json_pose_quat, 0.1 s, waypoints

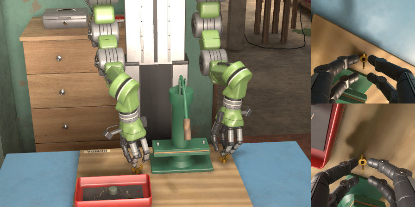R 521 -93 61, -7 12 -99, -90 -44 0, 14, tips 19 -15 147, 18 15 147, -18 16 147, -18 -15 147. L 474 197 60, 7 -13 -99, 88 47 0, 14, tips 18 15 147, 18 -15 146, -18 -15 146, -18 15 147. Base. Camera 1903 -97 864, -91 4 -40, 5 100 -1
{"right": {"position": [0.521, -0.093, 0.061], "rotation": [0.035, -0.847, 0.527, 0.060], "gripper": 0.014, "thumb": [0.019, -0.015, 0.147], "index": [0.018, 0.015, 0.147], "middle": [-0.018, 0.016, 0.147], "ring": [-0.018, -0.015, 0.147]}, "left": {"position": [0.474, 0.197, 0.060], "rotation": [0.060, 0.512, 0.856, -0.037], "gripper": 0.014, "thumb": [0.018, 0.015, 0.147], "index": [0.018, -0.015, 0.146], "middle": [-0.018, -0.015, 0.146], "ring": [-0.018, 0.015, 0.147]}, "base": [0.000, 0.000, 0.000]}

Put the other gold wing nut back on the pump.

{"right": {"position": [0.521, -0.093, 0.054], "rotation": [0.036, -0.844, 0.532, 0.061], "thumb": [0.019, -0.015, 0.146], "index": [0.018, 0.014, 0.147], "middle": [-0.018, 0.014, 0.147], "ring": [-0.018, -0.013, 0.147]}, "left": {"position": [0.474, 0.197, 0.054], "rotation": [0.066, 0.512, 0.855, -0.040], "thumb": [0.018, 0.014, 0.147], "index": [0.018, -0.014, 0.146], "middle": [-0.018, -0.014, 0.146], "ring": [-0.018, 0.014, 0.147]}, "base": [0.001, 0.000, 0.001]}
